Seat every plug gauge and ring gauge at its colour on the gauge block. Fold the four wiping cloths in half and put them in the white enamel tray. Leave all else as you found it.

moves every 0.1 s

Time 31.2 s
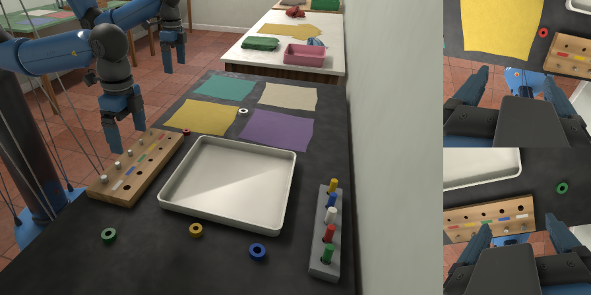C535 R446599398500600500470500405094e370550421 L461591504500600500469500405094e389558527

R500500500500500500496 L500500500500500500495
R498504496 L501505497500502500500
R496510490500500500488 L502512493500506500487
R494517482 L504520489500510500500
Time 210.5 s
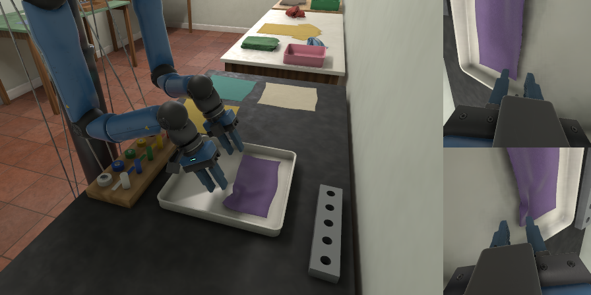C535 R501635396548587485582450473030e405609437 L515636439548586484418551526029e448604515

hold
L500499500
hold
hold
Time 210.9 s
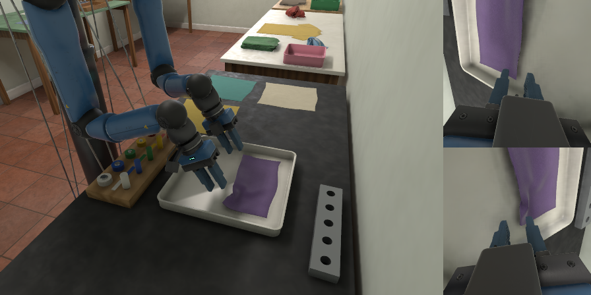C535 R501635396548587485582450473030e404609437 L515635439548586484418551526029e448604515

R500499501
R500494501e500495500 L500495500e500495499
R500486500e500487500 L500487500e500486499
R500479500e500480500 L500479500e500480499
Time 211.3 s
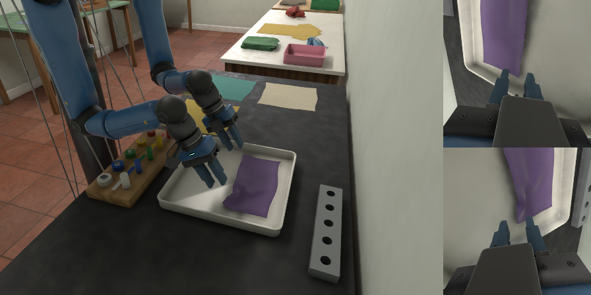C535 R501631396548587485582450473030e405606437 L515631439548586485418551526029e448601515

R499476500e501479500 L499476500e501478499
R499476500e501479500 L499475500e501479499
R500479500e500480500 L500478500e500480499
R500485500e499480501 L500485500e500480501
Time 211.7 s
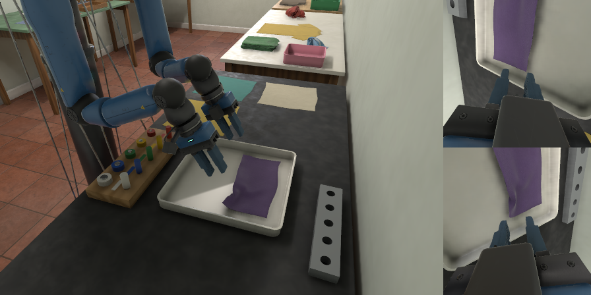C535 R501621396548587485582450473030e405597437 L515621439548586484418551526029e448592515

Re498488501 Le500488501
R500499500
L500500501
hold
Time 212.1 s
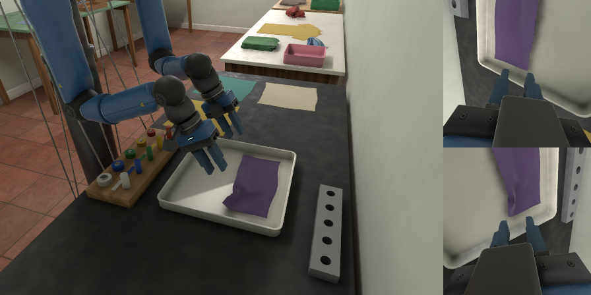C535 R501620396548587485582450473030e404594437 L515620439548586484418551526029e448589515

hold
R499500511500500501500 L499500511501500502503
R498500523501500503504 L498500523501500503505
R497500534501500504500 L498500534501500504500
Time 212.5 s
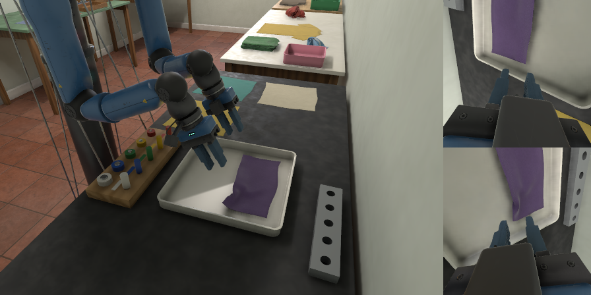C535 R500620402545588486584453473030e404594438 L514620445545588485416548527029e447590518

R497501541501500505506 L498501542502500505508
R497501545502500505500 L498501545502500505500
R497501545502500505503 L497501545502500505500
R497501544502500505500 L497501544502500505500
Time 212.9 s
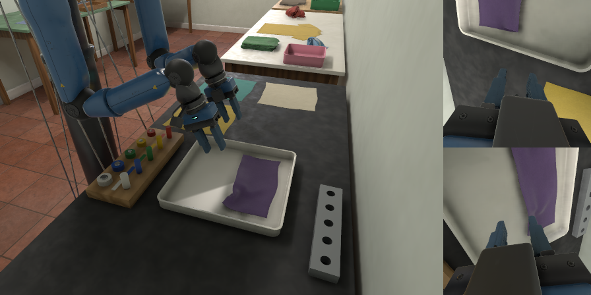C535 R499621422538591487587460472039e402594439 L513621465538592488413540528037e443593530

R497501543502500505500 L497501544502499505505
R497501544502500506500 L497502544502499505500
R497501545502500506505 L497502545502500506500
R497502544502500505500 L497501545502500506500
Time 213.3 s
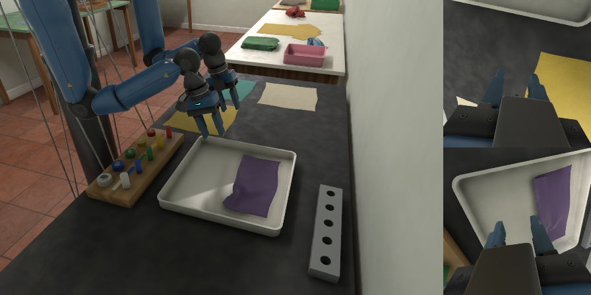C535 R497621442531595489590467471044e405594440 L512621485530595490410532529042e437594538

R496502544502500505500 L496502544502500505504
R493503543503499506500 L493503544503500505500
R490504542503499507500 L490504543503500506500
R487506542503500508500 L486506542503499508500
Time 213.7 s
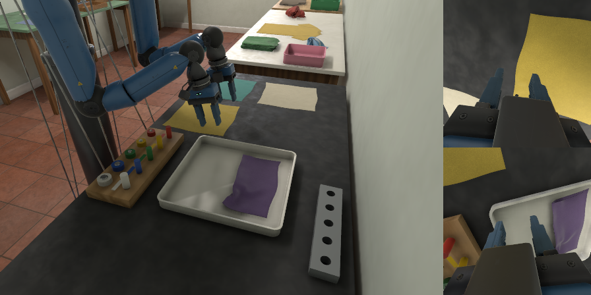C535 R494623461522597492593477470044e409594443 L508623505522597493407523530046e430594544

R484508541503500508500 L483508541503499508500
R481508540503499508500 L481509540503500508500
R479509540504499509500 L480509540504500508500
R478511543504500509500 L478511543504499509500
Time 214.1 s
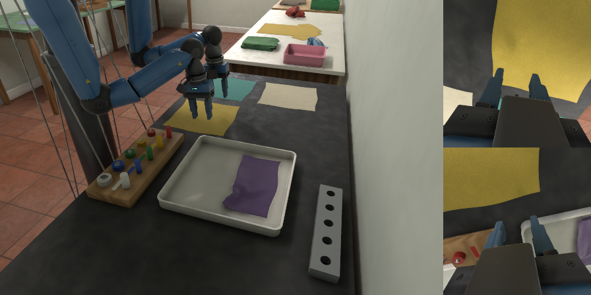C535 R485627479509600496595490470044e412593446 L499627523509600497405510530046e422593546

R479513544503500508500 L477513543503499509500
R483513534502499507500 L482513534503500507500
R488513522502500505500 L488513524502500504500
R493513514 L493514515
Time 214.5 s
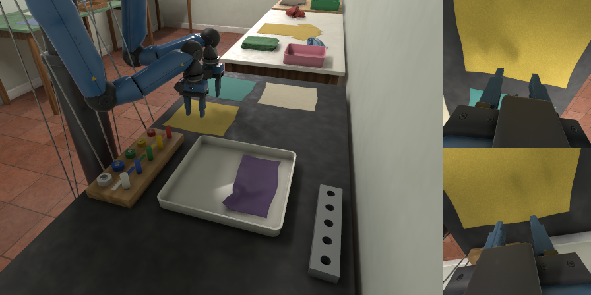C535 R478633492500600499595499470044e414593449 L492633536500600499405501530046e415592544

R496513508 L496513508501500501500
R498508504 L497508503
hold
R500500500501499500500
